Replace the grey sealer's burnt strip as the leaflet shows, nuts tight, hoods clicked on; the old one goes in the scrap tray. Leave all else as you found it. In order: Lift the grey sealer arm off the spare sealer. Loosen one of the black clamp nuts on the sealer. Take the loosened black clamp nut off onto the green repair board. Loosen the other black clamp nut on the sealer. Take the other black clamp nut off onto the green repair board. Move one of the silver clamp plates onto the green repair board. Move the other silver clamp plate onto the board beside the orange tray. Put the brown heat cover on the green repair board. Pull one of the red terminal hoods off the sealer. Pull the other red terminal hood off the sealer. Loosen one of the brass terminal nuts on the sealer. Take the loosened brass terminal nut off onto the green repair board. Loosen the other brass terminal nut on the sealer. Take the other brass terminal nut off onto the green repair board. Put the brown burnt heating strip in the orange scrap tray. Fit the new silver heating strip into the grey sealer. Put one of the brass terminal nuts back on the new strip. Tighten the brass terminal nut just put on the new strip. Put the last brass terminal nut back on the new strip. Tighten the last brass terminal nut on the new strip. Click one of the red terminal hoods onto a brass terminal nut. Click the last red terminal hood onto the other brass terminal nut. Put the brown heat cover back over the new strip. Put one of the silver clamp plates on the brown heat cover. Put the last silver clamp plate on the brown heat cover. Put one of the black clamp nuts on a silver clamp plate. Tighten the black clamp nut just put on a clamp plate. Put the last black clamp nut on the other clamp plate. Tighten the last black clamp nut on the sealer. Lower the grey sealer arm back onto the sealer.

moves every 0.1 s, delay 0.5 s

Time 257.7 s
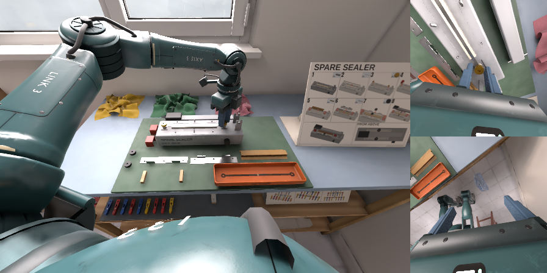C545 R605536280500600501595500469110e630515218 L518589359500600500558500582027e449520332 E518545

L500500500
hold
hold
L500500499500504500500
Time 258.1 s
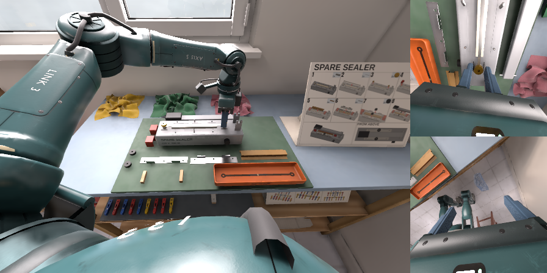C545 R605536280500600501595500469110e630515218 L518589359500600500514500599027e450519331 E518545

L500500499500522500500
L500500499500542500500
L500500499500552501500
L500500499500553501500
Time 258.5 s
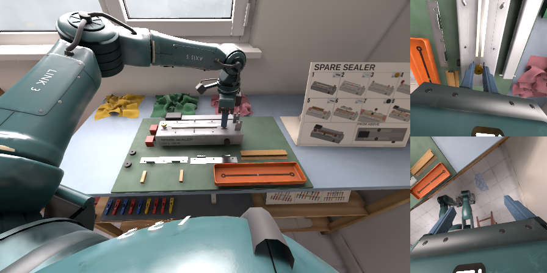C545 R605536280500600501595500469110e630515218 L519589359500600500514500599019e450519331 E518545

L500500499500553501500e500504501
L499500499500554500500
L499500499500554501500
L499500498500554501500
